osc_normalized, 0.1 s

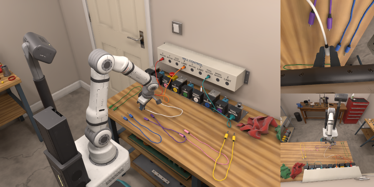R 417 32 80, -5 37 -93, -99 -14 0, 11. Base. Camera -434 -910 1110, 54 60 -59, 69 -71 -9

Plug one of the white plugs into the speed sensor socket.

[0.013, -0.091, 0.086, 0.003, 0.003, -0.106, 0.99, 0.000, 0.000, 0.000]
